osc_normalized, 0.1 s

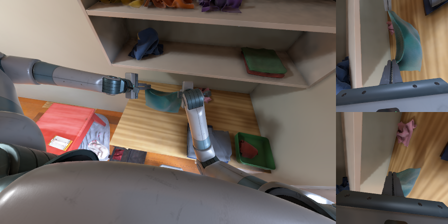R 600 8 1123, 73 17 -66, -66 -10 -75, 2. L 603 225 1124, 68 -36 -64, -70 -5 -71, 4. Base. Head 10 58. Camera 123 15 1642, 52 9 -85, 17 -98 0

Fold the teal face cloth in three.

[0.000, 0.000, 0.000, 0.000, 0.000, 0.000, 0.98, 0.000, 0.000, 0.000, 0.000, 0.000, 0.000, 0.98, 0.000, 0.000, 0.000, 0.000, 0.000]
